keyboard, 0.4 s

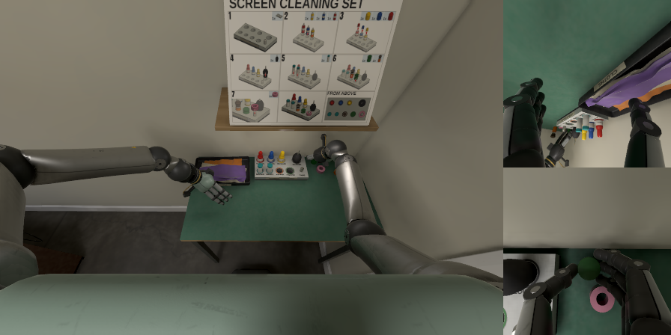R 340 738 589, 1 86 50, 100 -5 7, 30, tips 0 -22 144, 23 19 145, 0 26 147, -23 19 146. L -149 690 389, 39 89 23, -52 1 85, 126, tips 0 75 145, 23 -74 147, 0 -74 147, -23 -74 147. Base. Head 0 54. Camera 784, 0 81 58, 100 0 0

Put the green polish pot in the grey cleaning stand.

R> r5 x15 thumb 0 -3 1 index 0 1 1 middle 0 3 0 ring 0 1 0
